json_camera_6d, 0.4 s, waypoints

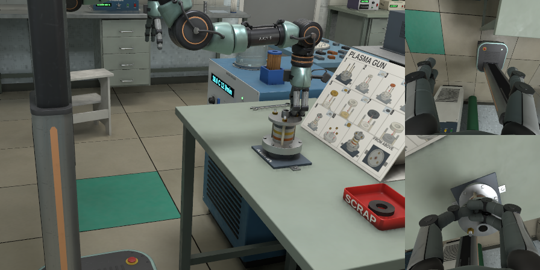R 264 -54 1335, -4 93 37, 3 37 -93, 0, tips 0 -8 127, 12 -1 126, -12 0 126. L -176 -344 1727, -5 93 37, 33 36 -87, 126, tips 0 75 145, 12 -74 147, -12 -74 147. Base. Camera 554, 4 -93 -37
{"right": {"position": [0.264, -0.054, 1.335], "rotation": [0.999, 0.029, 0.039, 0.026, 0.373, -0.927], "gripper": 0.000, "thumb": [0.000, -0.008, 0.127], "index": [0.012, -0.001, 0.126], "middle": [-0.012, 0.000, 0.126]}, "left": {"position": [-0.176, -0.344, 1.727], "rotation": [0.942, -0.081, 0.325, 0.332, 0.361, -0.872], "gripper": 0.126, "thumb": [0.000, 0.075, 0.145], "index": [0.012, -0.074, 0.147], "middle": [-0.012, -0.074, 0.147]}, "base": [0.000, 0.000, 0.000]}

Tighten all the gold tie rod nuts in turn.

{"right": {"position": [0.264, -0.078, 1.320], "rotation": [0.997, 0.016, 0.081, 0.069, 0.372, -0.926], "gripper": 0.010, "thumb": [0.000, -0.017, 0.130], "index": [0.012, 0.012, 0.130], "middle": [-0.012, 0.013, 0.130]}, "left": {"position": [-0.176, -0.344, 1.725], "rotation": [0.942, -0.082, 0.325, 0.331, 0.368, -0.869], "gripper": 0.126, "thumb": [0.000, 0.075, 0.145], "index": [0.012, -0.074, 0.147], "middle": [-0.012, -0.074, 0.147]}, "base": [0.000, 0.000, -0.001]}
